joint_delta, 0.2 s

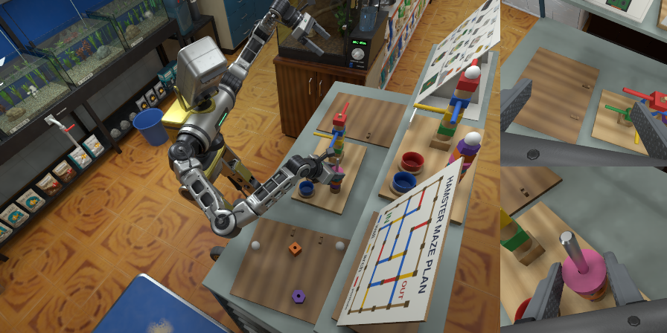R joints 71 38 -62 97 -107 58 5, 568 -59 135, 50 58 -64, 76 -65 1, 45. L joints 143 68 -91 109 -89 91 41, 434 319 407, 77 0 -64, 1 -100 0, 110. Torso joints 365. Base. Camera 647 -769 1010, -34 57 -75, 92 35 -16

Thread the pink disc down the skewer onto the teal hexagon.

R500500500500500500500514 B500500500
